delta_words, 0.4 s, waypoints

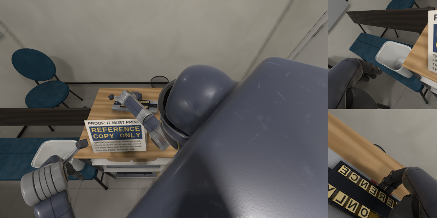R -199 733 579, 2 100 4, 9 -4 99, 66, tips 16 6 124, 24 88 126, 7 87 125, -10 42 57, -22 42 52. L -352 541 107, 0 100 0, 88 0 -47, 96, tips 15 12 123, 21 -106 124, 4 -106 125, -13 -107 122, -28 -104 102. Base. Head -62 54. Camera 771, 0 81 59, 100 0 0

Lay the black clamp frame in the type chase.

R down 3 tipaway 0 close 15t500506500i500498500m499496499r500500500l501499501 L right 0 tipaway 0 B500500500 E501500
